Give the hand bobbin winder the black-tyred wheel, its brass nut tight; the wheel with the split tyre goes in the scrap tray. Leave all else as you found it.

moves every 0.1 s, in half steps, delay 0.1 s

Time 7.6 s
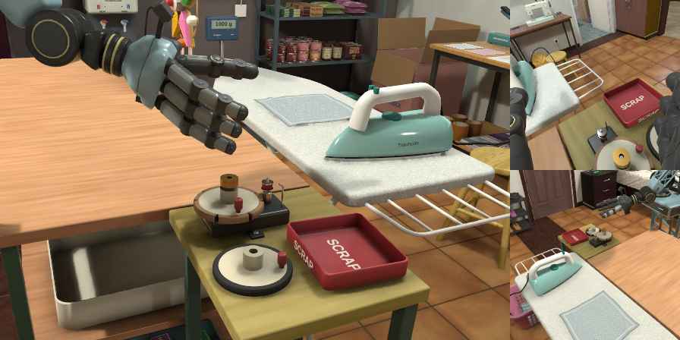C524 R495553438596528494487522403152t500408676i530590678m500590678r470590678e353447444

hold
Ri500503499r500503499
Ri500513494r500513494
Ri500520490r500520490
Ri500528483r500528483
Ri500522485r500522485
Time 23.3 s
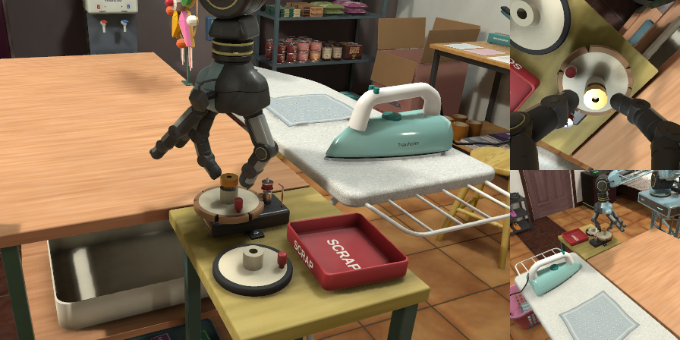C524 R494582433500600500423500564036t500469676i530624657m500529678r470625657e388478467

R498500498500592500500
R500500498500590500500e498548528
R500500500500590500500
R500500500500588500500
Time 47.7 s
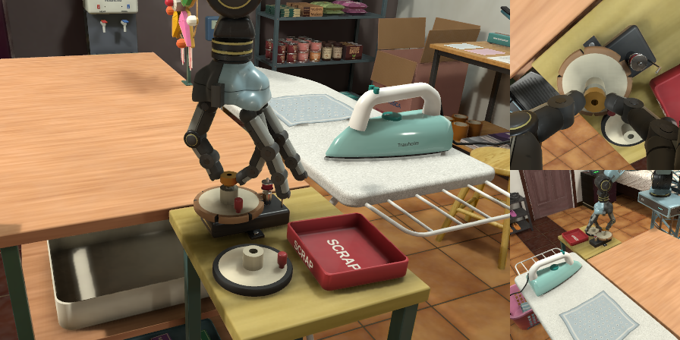C524 R493582433500600499598500480020t500477675i530608670m500521678r470595676e404440423

R500496500502482500500
hold
hold
R500502500500500500500
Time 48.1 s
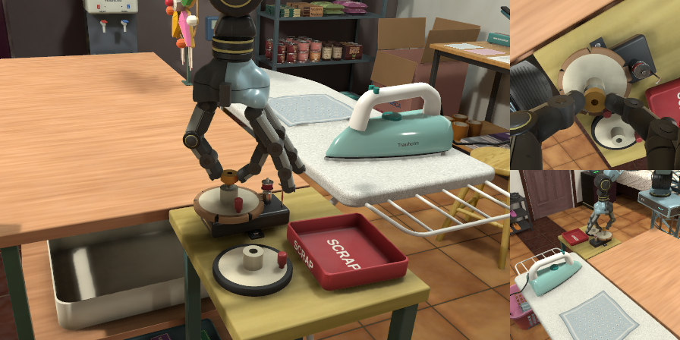C524 R493581433500600500599500488020t500477675i530608670m500521678r470595676e404439421

hold
R500500500t500520492m500467485r500499500
R500490500t500519492m500469486
R500478502500504500500t500518493m500471487
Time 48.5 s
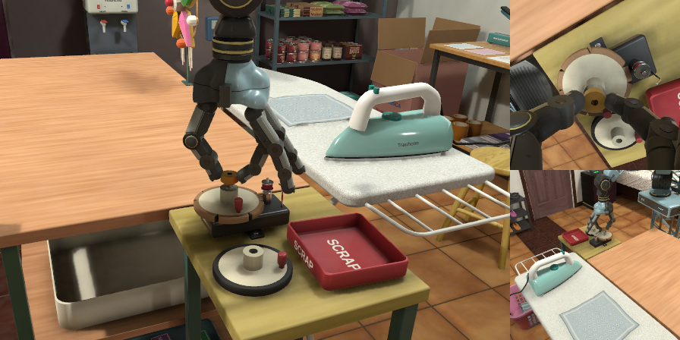C524 R493581433500600500599500488021t500477675i530608670m500521678r470595676e404439421

R496476512500526500500t500517493
R492482525500552500500m500472488
R490490539500574500500t500516494m500473489e471518548
R492496543498584500500
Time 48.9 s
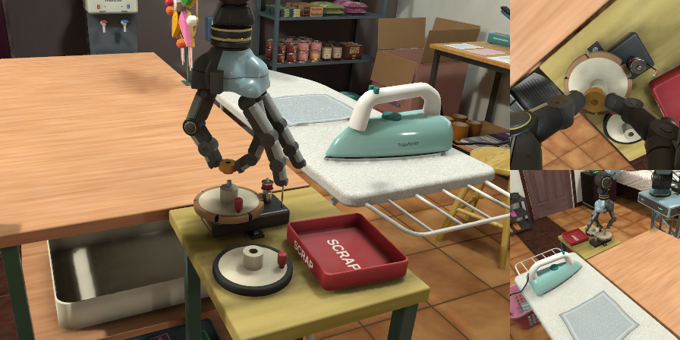C524 R492577437500600500593500464021t500476675i530608670m500521678r470594676e401439422

R491500545498590500500
R489500545500590500500
R489500545500590500500
R489500545500590500500
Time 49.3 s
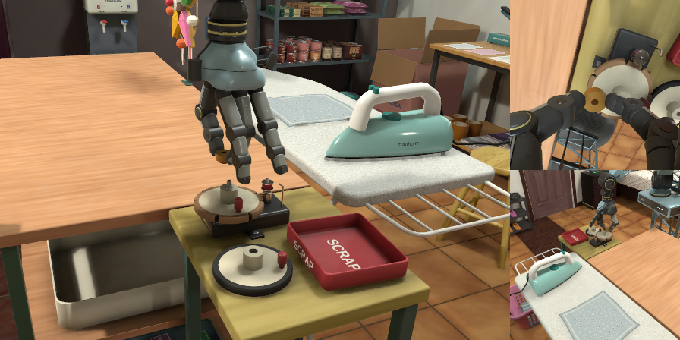C524 R490577447500600500547500412021t500477675i530608670m500521678r470594676e393446437

R489500547500592500500
R489500545500592498500e463540559
R489500545500590498500e463546561
R489504545500590500500e467548558
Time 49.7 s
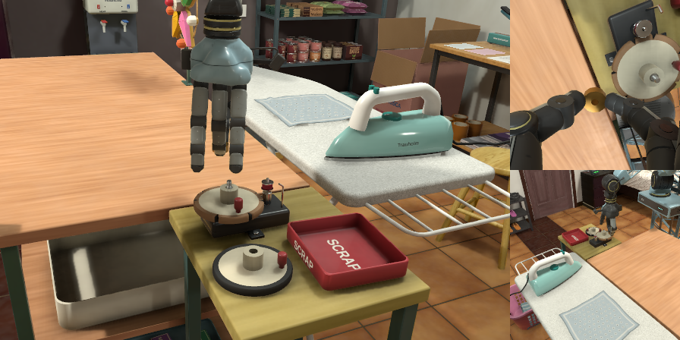C524 R488577455500600500491500400021t500477675i530608670m500521678r470594676e388451445

R492508543500588500500
R491514543500588500500
R489530545500588500500
R490548543500590500500
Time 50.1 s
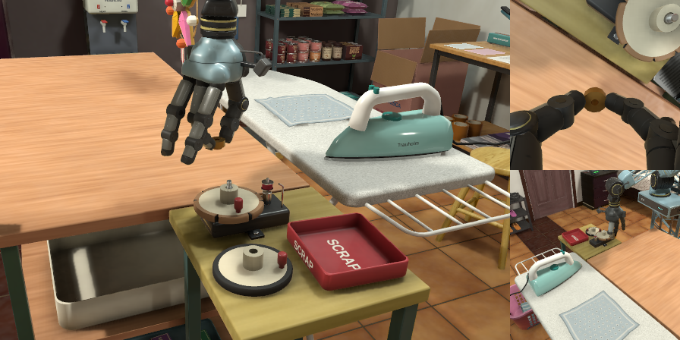C524 R486579464500600500434500425021t500477675i530608670m500521678r470594676e381461457

R491566535500572500500
R497576520500544500500
R499572508500518500500
R500554500
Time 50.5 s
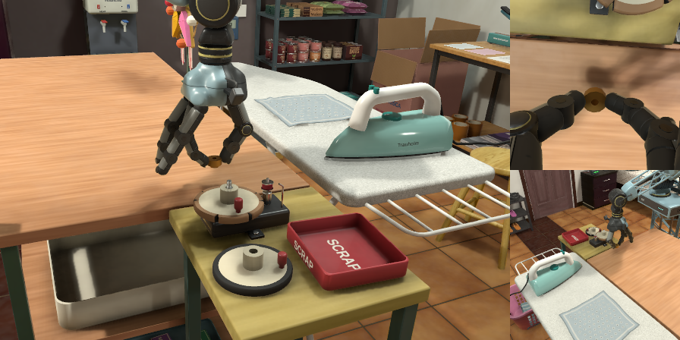C524 R485595471500600500408500461021t500477675i530608670m500521678r470594676e380477468

R498530500
hold
hold
hold
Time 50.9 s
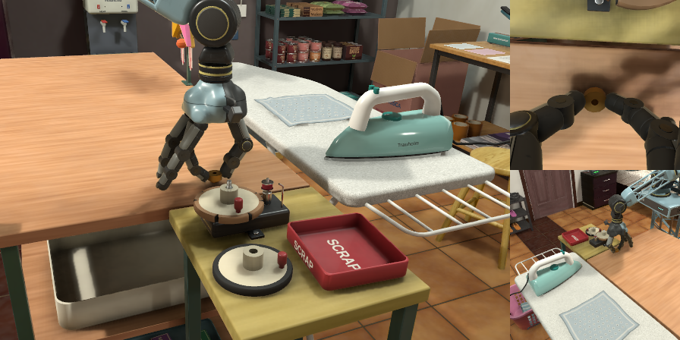C524 R485598471500600500408500461021t500477675i530608670m500521678r470594676e381478469

R500500500
R500502500
R500506500
R500508498
R500508498
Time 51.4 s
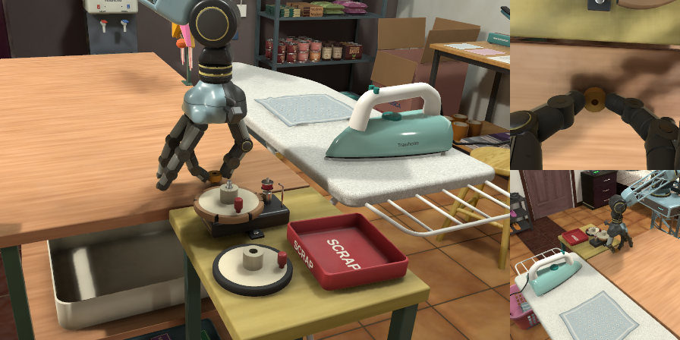C524 R485599471500600500408500461021t500477675i530608670m500521678r470594676e381478469

R500508500
R498508500
R500506500
R500500500
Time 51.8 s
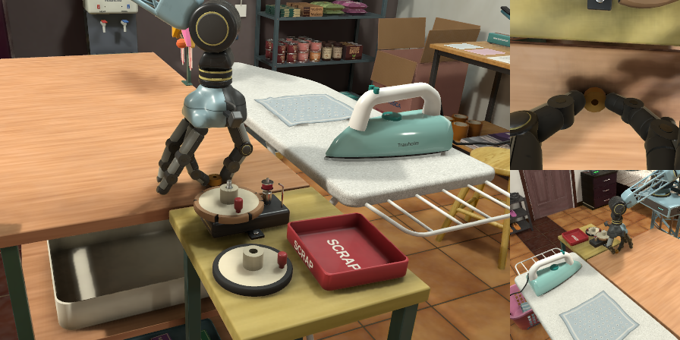C524 R485601471500600500408500461021t500476675i530608670m500521678r470594676e382479470

hold
hold
R500500498
hold
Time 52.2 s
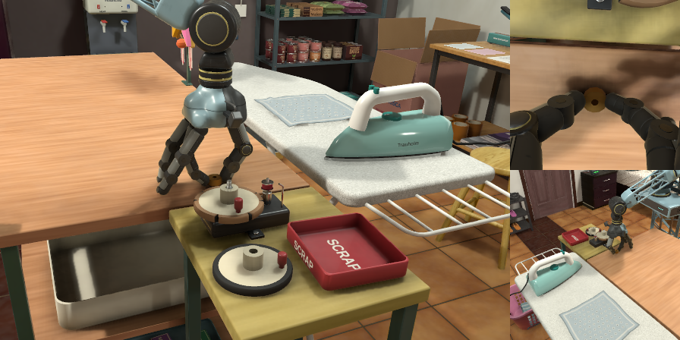C524 R485601471500600500408500461021t500477675i530608670m500521678r470594676e382479470

hold
Rt500514495m500476490
Rt500506498m500489496
Rt500499500m500499500
Rm500501500
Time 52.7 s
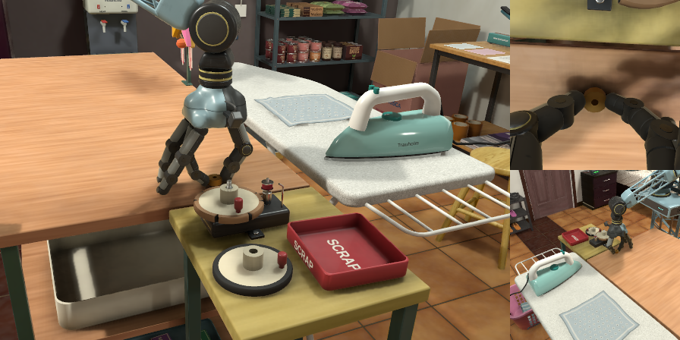C524 R485601471500600500408500461021t500476675i530608670m500521678r470594676e382479470

R500498500
R500496500t500499500m500501500
R500486500t500498500m500501500
R500470500t500494500i500503498m500506500r500506497
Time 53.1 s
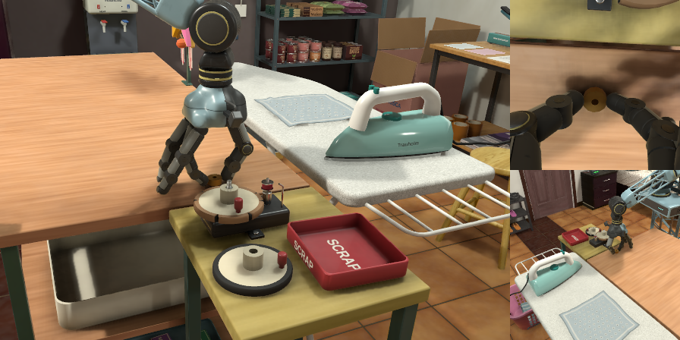C524 R485601471500600500408500461025t500474675i530608670m500523678r470594676e381479469

R498444498t500492500i500509494m500509499r500516492
R499422496498496500500i500508494m500507500r500517491
R503410480490484497500r500516490
R505410464483470493500i500505496r500515489
